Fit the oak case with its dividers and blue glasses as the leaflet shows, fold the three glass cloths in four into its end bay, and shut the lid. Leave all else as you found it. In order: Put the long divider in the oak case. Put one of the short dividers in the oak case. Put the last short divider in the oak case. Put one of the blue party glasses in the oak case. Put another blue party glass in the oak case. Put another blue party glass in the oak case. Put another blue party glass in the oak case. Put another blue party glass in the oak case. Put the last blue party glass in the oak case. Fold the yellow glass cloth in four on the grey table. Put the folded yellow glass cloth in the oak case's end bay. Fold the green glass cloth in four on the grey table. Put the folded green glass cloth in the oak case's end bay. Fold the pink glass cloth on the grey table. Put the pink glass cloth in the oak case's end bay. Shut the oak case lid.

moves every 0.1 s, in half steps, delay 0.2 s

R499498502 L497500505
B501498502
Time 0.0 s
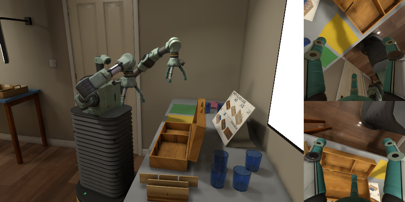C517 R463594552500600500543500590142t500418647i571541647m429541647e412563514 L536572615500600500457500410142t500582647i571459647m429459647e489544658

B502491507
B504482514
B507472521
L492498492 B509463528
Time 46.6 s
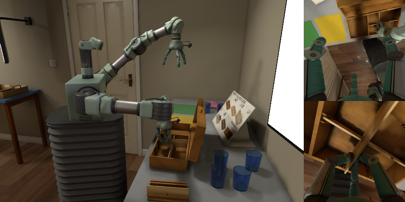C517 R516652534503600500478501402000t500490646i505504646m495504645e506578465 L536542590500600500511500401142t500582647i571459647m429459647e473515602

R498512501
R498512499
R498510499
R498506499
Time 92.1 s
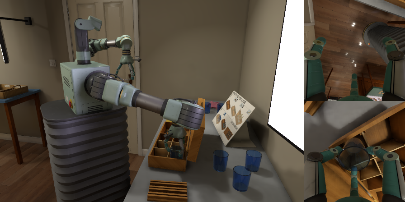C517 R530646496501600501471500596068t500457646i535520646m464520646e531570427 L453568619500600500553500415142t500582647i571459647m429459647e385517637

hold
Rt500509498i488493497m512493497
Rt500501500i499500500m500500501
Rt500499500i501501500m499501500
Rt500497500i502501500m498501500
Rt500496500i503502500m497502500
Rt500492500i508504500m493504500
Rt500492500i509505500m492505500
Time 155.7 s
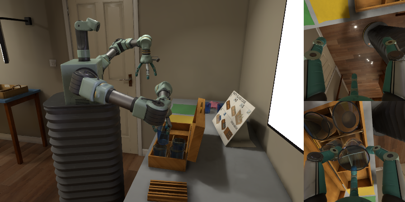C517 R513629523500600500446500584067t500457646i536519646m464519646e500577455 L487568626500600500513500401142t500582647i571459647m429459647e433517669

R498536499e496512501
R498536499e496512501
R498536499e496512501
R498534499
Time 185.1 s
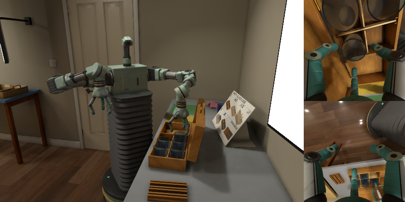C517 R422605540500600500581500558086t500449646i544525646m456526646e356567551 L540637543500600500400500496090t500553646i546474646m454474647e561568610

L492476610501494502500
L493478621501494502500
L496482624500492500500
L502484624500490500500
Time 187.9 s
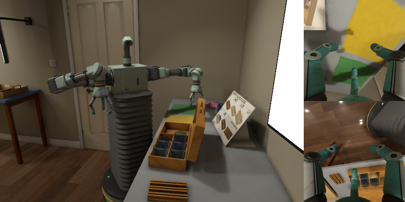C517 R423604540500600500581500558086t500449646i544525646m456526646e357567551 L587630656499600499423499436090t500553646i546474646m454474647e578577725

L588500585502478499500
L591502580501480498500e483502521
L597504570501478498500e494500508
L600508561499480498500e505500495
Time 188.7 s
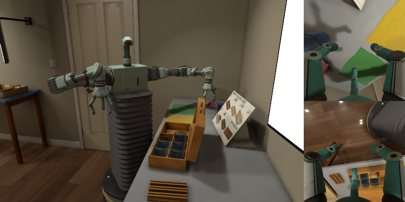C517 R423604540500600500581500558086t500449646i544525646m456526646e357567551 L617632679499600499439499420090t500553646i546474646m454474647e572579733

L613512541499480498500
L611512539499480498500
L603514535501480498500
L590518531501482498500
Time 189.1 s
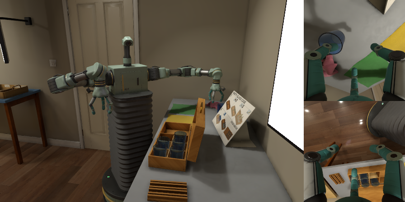C517 R423604540500600500581500558086t500449646i544525646m456526646e357567551 L635635685499600499449499414090t500553646i546474646m454474647e577578726

L567524525
L547530518501492498500
L524536510
L510540506
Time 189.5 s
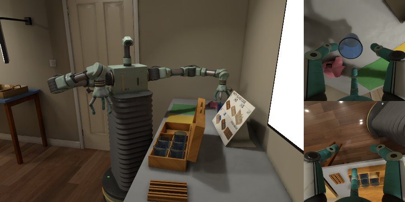C517 R423604540500600500581500558086t500449646i544525646m456526646e356567551 L650639690499600499457499410090t500553646i546474646m454474647e584575713

L501540502499498498500
L498536501
L498528501
L498518501
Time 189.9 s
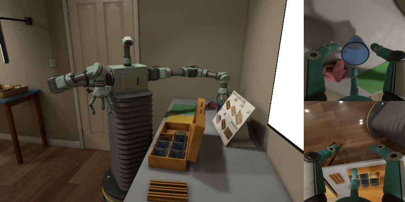C517 R423604540500600500581500558086t500449646i544525646m456526646e356567551 L652645691500600500458500409090t500553646i546474646m454474647e585575710

hold
hold
L496498501
hold
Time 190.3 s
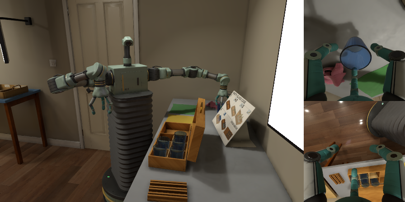C517 R423604540500600500581500558086t500449646i544525646m456526646e356567551 L652649691500600500458500409090t500553646i546474646m454474647e585576709

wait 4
L496496499
L495494497
hold
hold
hold
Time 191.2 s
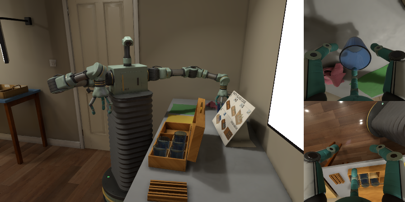C517 R423604540500600500581500558086t500449646i544525646m456526646e356567551 L652649690500600500458500409090t500553646i546474646m454474647e585576710

L494496500t500496500i496502500m503502500
L493496498t500488500i489506500m510506500
L493496498502502499500t500488500m510506500
Lt500488500i489506500m510506500
Lt500499500i498501500m502501500
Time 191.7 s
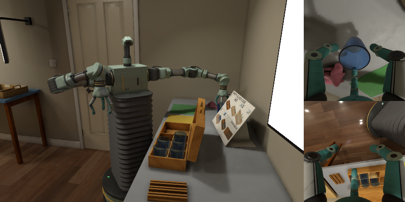C517 R423604540500600500581500558086t500449646i544525646m456526646e356567551 L651649690500600500458500409077t500546646i540477646m459477647e585576710

L496496499500500500500t500493499i489507498m511506498
Lt500486496i479513494m521512494
Lt500481494i474515491m525514491
Lt500481495
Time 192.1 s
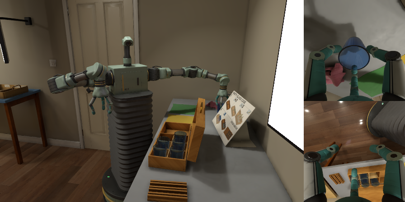C517 R423604540500600500581500558086t500449646i544525646m456526646e356567551 L651648690500600500458500409068t500542646i537479646m463479647e585576710

hold
Li476514492
Lt500482495
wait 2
L498492501
L498488501
L498480501
L496470501
L490462501
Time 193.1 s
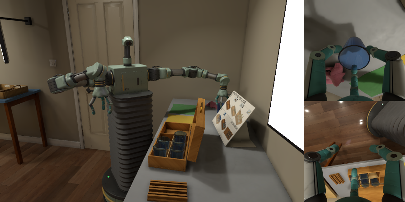C517 R423604540500600500581500558086t500449646i544525646m456526646e356567551 L651648690500600500458500409067t500541646i536479646m464479646e585576710

L479454498500502500500
L459452489500506500500
L439450482500510500500
L416452474500516500500
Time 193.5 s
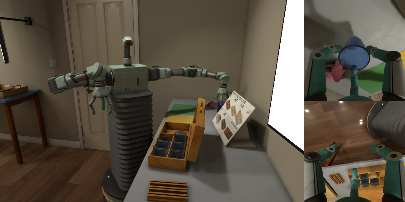C517 R423604540500600500581500558086t500449646i544525646m456526646e356567551 L650643690500600500457500410067t500541646i537479646m464479646e584575712

L400452470500518500500e461514567
L391452466500520500500
L388452465498520501500
L388452463498520501500
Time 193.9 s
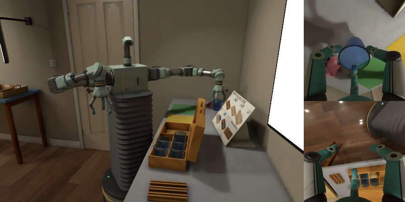C517 R423604540500600500581500558086t500449646i544525646m456526646e356567551 L638636686500600500450500413067t500541646i537479646m464479646e579576723

L388452463500520500500
L387454461501518502500e477506529
L389458459501520502500
L393464451499520502500m523514492
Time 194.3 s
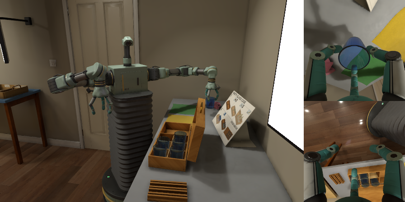C517 R423604540500600500581500558086t500449646i544525646m456526646e357567551 L618628679501600500440501420067t500541646i537479646m464479646e572577733

L396472442501522502500
L400480433501522502500
L404486423501522502500
L406490418498522501500e530496458
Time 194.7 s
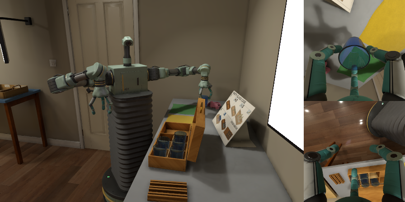C517 R423604540500600500581500558086t500449646i544525646m456526646e357567551 L604624672501600500432500426067t500541646i536479646m464479646e571578734

L408492416498522501500e535500448
L408492416498522501500
L408490416500522500500
L408492416500522500500
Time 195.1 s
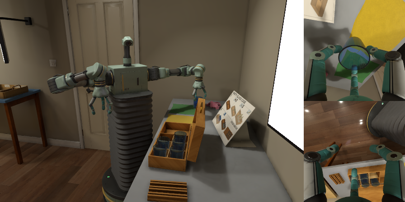C517 R423604540500600500581500558086t500449646i544525646m456526646e357567550 L589623659501600500424500435067t500541646i536479646m464479646e575577729

L408492416501522502500
L408492416499522502500
L406492418499522502500
L406492418498522501500
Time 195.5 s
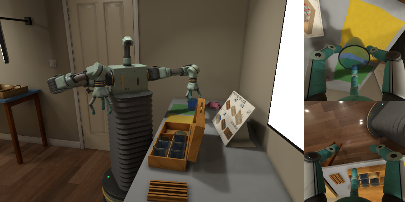C517 R423604540500600500581500558086t500449646i544525646m456526646e357567551 L575623646501600500417501445067t500541646i536479646m464479646e582574717

L408492418500522500500
L410492415500522500500e527464361
L413492412500522500500e522468357
L418492409498522501500e511468356
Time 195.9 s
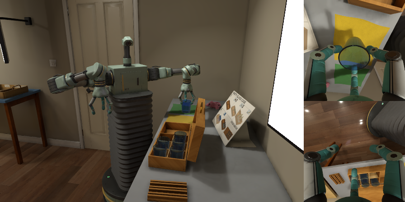C517 R423604540500600500581500558086t500449646i544525646m456526646e357567551 L559622631501600500410501456067t500541646i536479646m464479646e589569694

L423490405498522501500e502476352
L431492401499522502500
L437492395499522502500
L442492392501522502500
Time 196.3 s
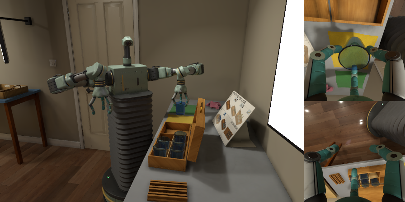C517 R423604540500600500581500558086t500449646i544525646m456526646e357567551 L548621618501600500406501466067t500541646i536479646m464479646e591565677

L444492391500522500500
L444492391500522500500
L444492391498522501500
L444492391498522501500
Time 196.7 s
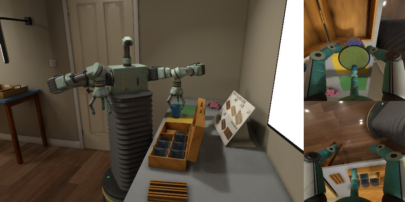C517 R423605540500600500581500558086t500449646i544525646m456526646e356567551 L538621599500600501402500479067t500541646i536479646m464479646e586562650

L445492393498522501500
L447492394498520501500
L452494397498516501500
L460494401498512499500
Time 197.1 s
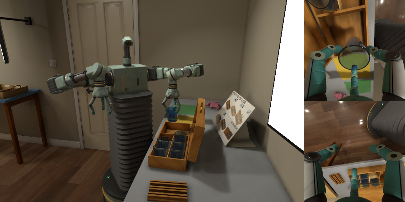C517 R423605540500600500581500558086t500449646i544525646m456526646e356567551 L529620582500600501400500491067t500541646i536479646m464479646e578560632

L465494406
L471494411
L473494412498502501500
L476496415
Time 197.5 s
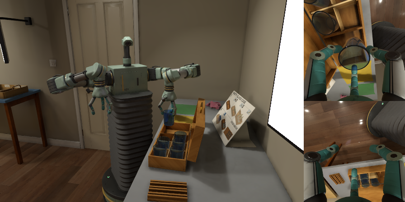C517 R423605540500600500581500558086t500449646i544525646m456526646e356567551 L524620568500600500400500496067t500541646i536479646m464479646e571559622

L479498417
L482504428
L485510440
L489520460
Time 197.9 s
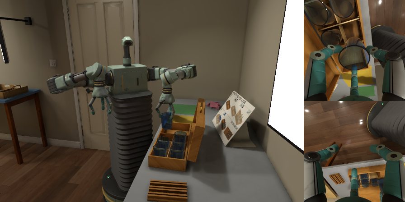C517 R423605540500600500581500558086t500449646i544525646m456526646e356567551 L520620554500600500400500496067t500541646i536479646m464479646e562559612

L493528477
L497536490
L499540498
L501542502
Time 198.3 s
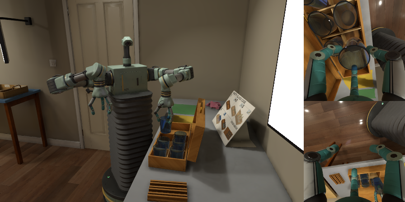C517 R422605540500600500581500558086t500449646i544525646m456526646e356567551 L518624546500600500400500497067t500541646i536479646m464479646e556561606

L501542504i476515491m522515492
L501542504
L501542504
L501544504
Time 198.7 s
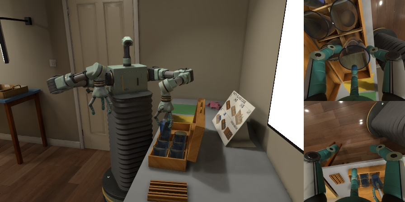C517 R423605540500600500581500558086t500449646i544525646m456526646e356567551 L518631546500600500400500497067t500541646i536479646m463480646e556566606

L501542504
L501540504
L499536504
L499530502
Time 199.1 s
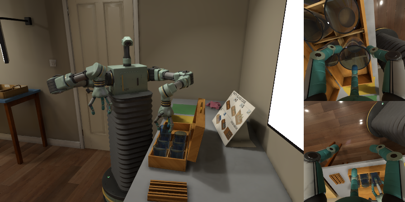C517 R423605540500600500581500558086t500449646i544525646m456526646e356567551 L518639546500600500400500496067t500542646i536479646m463480646e556571605

L499524504
L501516502
L501512504i477515492m523513492
L501510504
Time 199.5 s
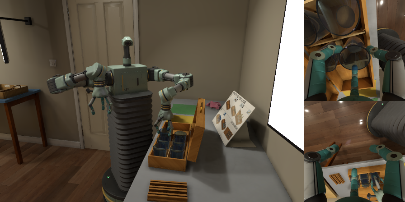C517 R423605540500600500581500558086t500449646i544525646m456526646e356567551 L518643546500600500400500496067t500542646i536479646m463480646e556573605

L501510504
L501508504
L501506504
hold
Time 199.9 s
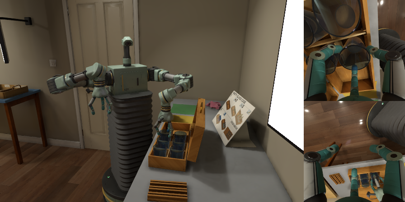C517 R423605540500600500581500558086t500449646i544525646m456526646e356567551 L518645546500600500400500496067t500541646i536480646m464480646e556575605

hold
hold
L501498502
L501500502
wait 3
Lt500491498i488508497m512507497
Lt500501500i500500501m500500501
Lt500501500i501499500m499499500
Lt500502500i502499500m498499500
Lt500503500i503499500m497499500
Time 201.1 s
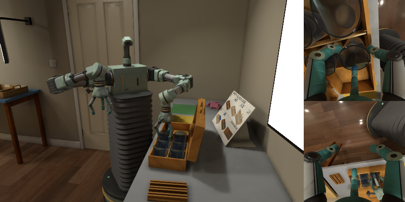C517 R423605540500600500581500558086t500449646i544525646m456526646e356567551 L518646546500600500400500496071t500543646i538479646m462479647e556576605

Lt500507500i506497500m494496500
Lt500507500
L501496504i504497500
hold
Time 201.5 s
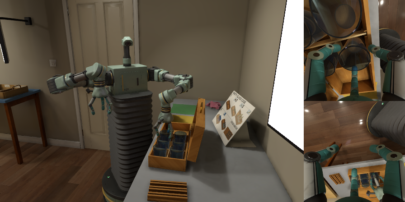C517 R423605540500600500581500558086t500449646i544525646m456526646e356567551 L518647546500600500400500497082t500549646i542476646m457476647e556576605

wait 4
L501498504
L504498505
hold
hold
hold
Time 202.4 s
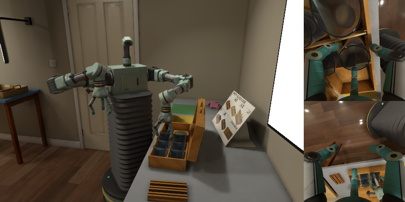C517 R423605540500600500581500558086t500449646i544525646m456526646e356567551 L518646546500600500400500496086t500551646i544475646m456475647e556576605

L501498504
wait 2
L501494504
L501488504
L501478502
L501468502
L499458502
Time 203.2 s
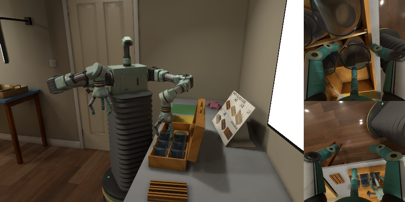C517 R423605540500600500581500558086t500449646i544525646m456526646e356567551 L518646547500600500400500496086t500551646i544475646m456475647e556575605

L499450504
L502446514500496500500
L506446527500492500500
L511450553502486499500e531478529
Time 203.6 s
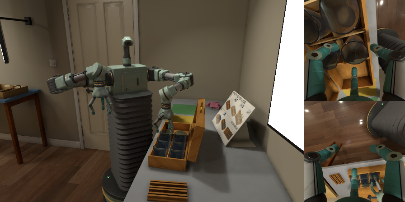C517 R422605540500600500581500558086t500449646i544525646m456526646e356567551 L518639547500600500400500496086t500551646i544475646m456475646e557570606

L515452575502482499500e545482543
L520456594502476499500
L524456606500472500500
L525458611500470500500
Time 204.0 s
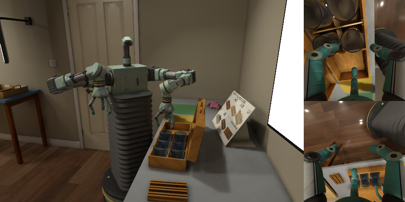C517 R422605540500600500581500558086t500449646i544525646m456526646e356567551 L520632554500600500401500489086t500551646i544475646m456475646e561567609

L526460613500470500500
L524462607500472500500
L521464596502474499500
L517472576502480501500
